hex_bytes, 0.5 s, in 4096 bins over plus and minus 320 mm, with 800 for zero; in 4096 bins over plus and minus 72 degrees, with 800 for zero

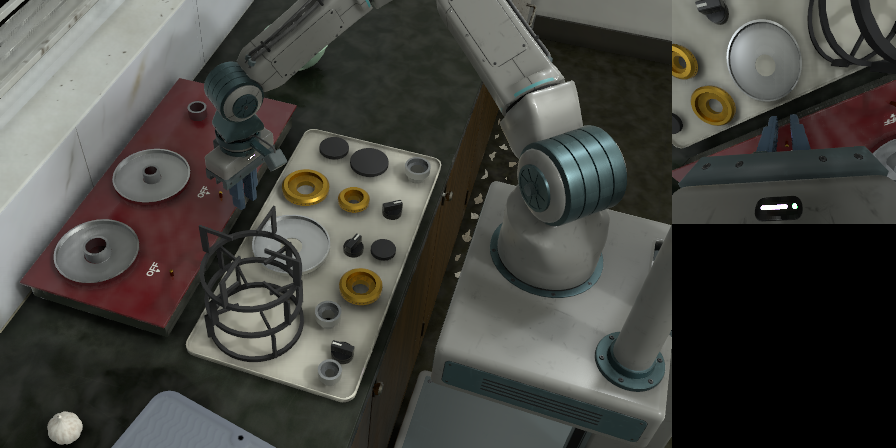R -143 965 938, 0 100 1, -64 1 -77, 17. Camera 1067, 1 74 67, 100 -1 0

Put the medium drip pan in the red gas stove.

98361D9257F37FF80CD84
